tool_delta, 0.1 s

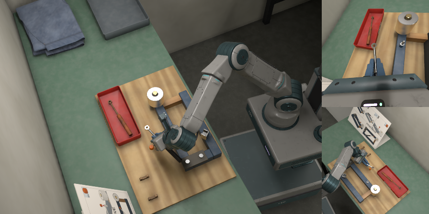R -109 1354 693, -48 76 44, 75 9 66, 7. Camera 1475, -6 85 52, 100 7 0

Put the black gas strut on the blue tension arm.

R513548500511498491493
